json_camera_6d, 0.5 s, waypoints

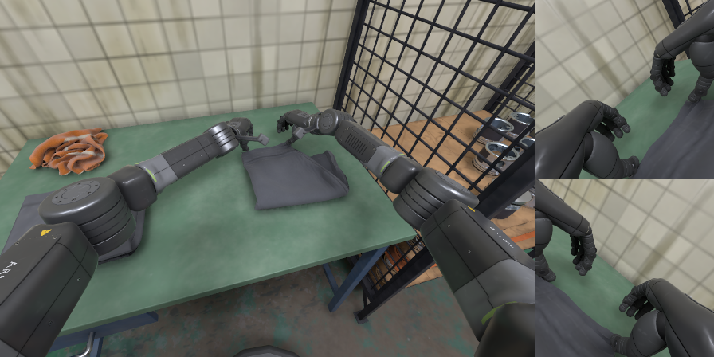R 59 -149 810, -30 42 86, -48 -84 24, 35, tips 15 22 124, 21 72 125, 4 72 125, -13 73 122, -28 75 109. L -66 -125 785, 13 34 93, -9 94 -33, 36, tips 14 -21 124, 21 -72 126, 4 -73 125, -12 -73 122, -27 -75 110. Base. Head -9 43. Camera 1353, 1 -68 -73
{"right": {"position": [0.059, -0.149, 0.810], "rotation": [-0.820, 0.342, -0.459, -0.484, -0.842, 0.237], "gripper": 0.035, "thumb": [0.015, 0.022, 0.124], "index": [0.021, 0.072, 0.125], "middle": [0.004, 0.072, 0.125], "ring": [-0.013, 0.073, 0.122], "little": [-0.028, 0.075, 0.109]}, "left": {"position": [-0.066, -0.125, 0.785], "rotation": [0.988, 0.044, -0.150, -0.092, 0.939, -0.331], "gripper": 0.036, "thumb": [0.014, -0.021, 0.124], "index": [0.021, -0.072, 0.126], "middle": [0.004, -0.073, 0.125], "ring": [-0.012, -0.073, 0.122], "little": [-0.027, -0.075, 0.110]}, "base": [0.000, 0.000, 0.000], "head": [-0.149, 0.749]}

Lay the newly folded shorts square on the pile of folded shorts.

{"right": {"position": [0.074, -0.177, 0.761], "rotation": [-0.865, 0.323, -0.384, -0.453, -0.832, 0.321], "gripper": 0.075, "thumb": [0.015, 0.002, 0.124], "index": [0.021, 0.092, 0.125], "middle": [0.004, 0.092, 0.125], "ring": [-0.013, 0.092, 0.122], "little": [-0.027, 0.093, 0.107]}, "left": {"position": [-0.065, -0.150, 0.735], "rotation": [0.998, 0.015, -0.065, -0.040, 0.912, -0.407], "gripper": 0.075, "thumb": [0.015, -0.001, 0.124], "index": [0.021, -0.092, 0.126], "middle": [0.004, -0.092, 0.125], "ring": [-0.012, -0.092, 0.122], "little": [-0.027, -0.093, 0.108]}, "base": [0.000, 0.000, 0.000], "head": [-0.146, 0.749]}
